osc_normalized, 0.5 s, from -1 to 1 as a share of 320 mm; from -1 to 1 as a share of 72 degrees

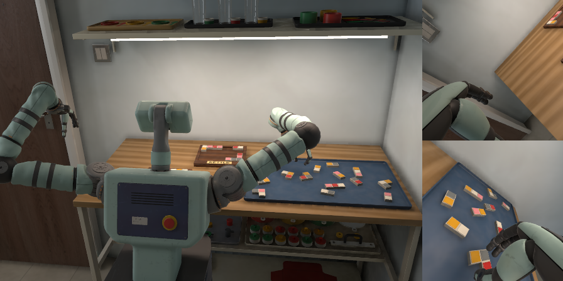R 499 -487 910, -1 -3 -100, -45 -89 3, 31, tips 13 17 105, 18 61 106, 3 61 106. L 333 419 1092, 0 0 -100, -100 0 0, 81, tips 13 10 103, 18 -89 104, 3 -90 105. Base. Camera -920 -347 1643, 90 15 -41, 15 -99 -3

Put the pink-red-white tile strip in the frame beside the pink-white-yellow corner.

[-0.211, -0.287, -0.033, 0.015, -0.013, -0.544, 0.22, 0.000, 0.000, 0.000, 0.000, 0.000, 0.000, 0.000, 0.000, 0.000, 0.000, 0.000, 0.000, 0.000, 0.000, 0.000, -1.00, 0.000, 0.000, 0.000, 0.000, 0.000, 0.000, 0.000, 0.000, 0.000, 0.000, 0.000, 0.000]
